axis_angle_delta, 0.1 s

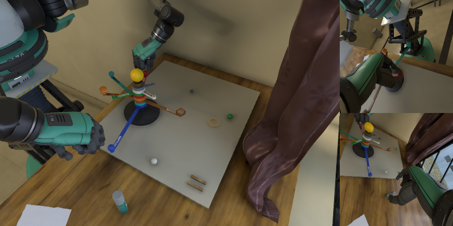R 542 -131 234, 0 0 -100, 49 87 0, 36, tips 15 12 124, 15 82 125, 6 43 74, -10 40 66, -22 39 59. L 406 282 135, -1 0 -100, 64 76 0, 6, tips 15 -31 124, 15 -61 125, 6 -44 74, -10 -40 66, -21 -39 59. Base. Camera 838 -269 641, -34 58 -74, 86 50 0

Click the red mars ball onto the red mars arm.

right position: 0.0 0.0 0.0; gripper: 3.6; thumb: 0.0 0.0 0.0; index: 0.1 0.0 0.0; middle: 0.0 0.0 -0.1; little: 0.0 0.0 0.0
left position: 0.0 0.0 0.0; gripper: 0.1; thumb: 0.0 -0.3 0.0; index: 0.1 0.4 0.0; middle: 0.0 0.0 0.1; ring: 0.1 0.0 0.0; little: 0.0 0.0 0.1
base: 0.0 0.0 0.0
